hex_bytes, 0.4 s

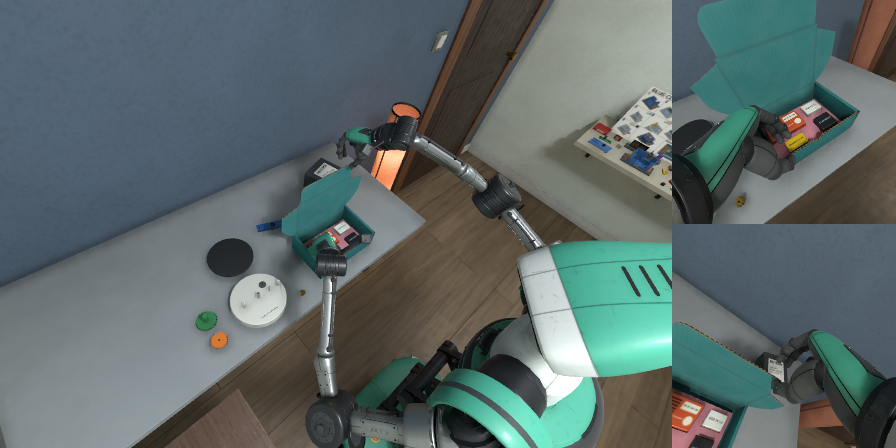R 128 603 728, -11 99 13, -66 -17 73, 27, tips 15 26 124, 24 67 125, 6 68 125, -10 40 66, -21 39 60. L 122 798 525, 40 89 23, 50 0 -87, 26, tips 15 -26 124, 24 -67 125, 6 -67 126, -10 -40 66, -22 -39 60. Base. Camera 904, 12 78 62, 99 -15 0

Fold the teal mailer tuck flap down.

7F57B68E4800800800B8B8008008008008008008008008008008008008008008007E57F98D0800800800B9C800800800800800800800800800800800800800800800800800800
